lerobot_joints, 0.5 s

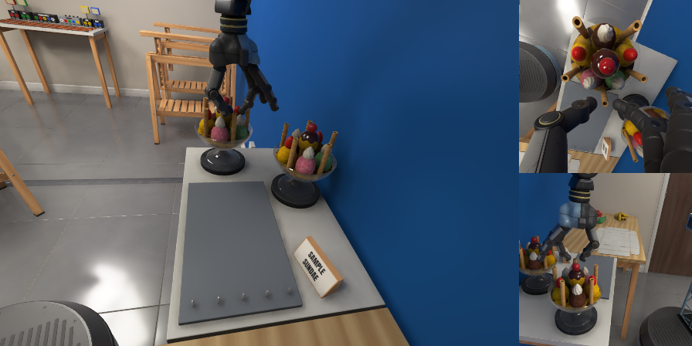R joints -10 37 3 98 -5 41 16, 757 146 222, 7 -1 -100, 100 0 7, 26, tips 0 -27 176, 30 106 171, 0 23 178, -30 107 170. Torso joints 561. Camera 508 -415 462, 44 68 -59, 88 -46 12
{"j1.pos": -10.1, "j2.pos": 37.2, "j3.pos": 3.1, "j4.pos": 97.8, "j5.pos": -4.9, "j6.pos": 41.2, "j7.pos": 15.9, "grip.pos": 17, "thumb_x.pos": 0.0, "thumb_y.pos": -26.8, "thumb_z.pos": 175.8, "index_x.pos": 30.3, "index_y.pos": 106.1, "index_z.pos": 170.6, "middle_x.pos": 0.0, "middle_y.pos": 22.5, "middle_z.pos": 178.1, "ring_x.pos": -30.3, "ring_y.pos": 107.3, "ring_z.pos": 170.2, "t1.pos": 561.1}

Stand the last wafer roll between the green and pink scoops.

{"j1.pos": -9.6, "j2.pos": 27.8, "j3.pos": 3.6, "j4.pos": 101.6, "j5.pos": -4.1, "j6.pos": 46.8, "j7.pos": 15.3, "grip.pos": 46, "thumb_x.pos": 0.0, "thumb_y.pos": -50.4, "thumb_z.pos": 175.9, "index_x.pos": 30.3, "index_y.pos": 123.9, "index_z.pos": 157.1, "middle_x.pos": 0.0, "middle_y.pos": 46.0, "middle_z.pos": 178.2, "ring_x.pos": -30.3, "ring_y.pos": 124.1, "ring_z.pos": 158.1, "t1.pos": 561.1}
